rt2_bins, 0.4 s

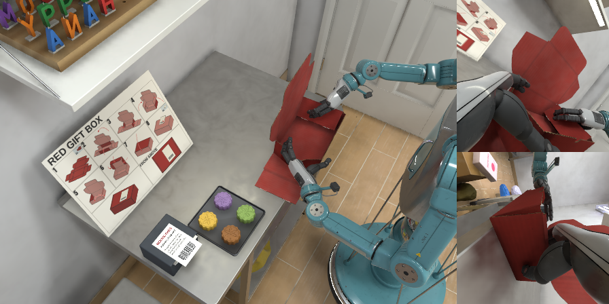R 503 -103 41, 63 21 -74, -8 97 21, 31, tips 14 32 123, 20 79 126, 4 75 126. L 433 94 71, 14 -99 -7, -97 -12 -19, 96, tips 16 22 118, 22 -116 118, 2 -116 120. Base. Camera 205 906 1116, 33 -50 -80, -83 -55 0

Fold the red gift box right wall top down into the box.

0 127 131 132 130 127 129 171 128 127 128 128 129 128 128 129 128 131 128 133 129 125 127 0 128 128 128 128 128 128 129 128 128 128 128 128
